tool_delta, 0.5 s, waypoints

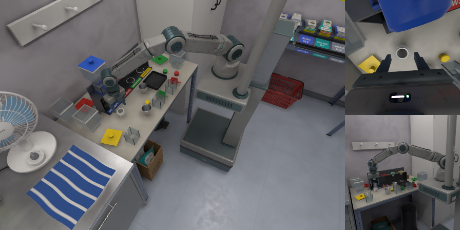R -305 857 698, 0 100 1, 65 -1 76, 64. Base. Camera 940, 0 80 60, 100 0 0

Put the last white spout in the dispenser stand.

R499498530 B500500500
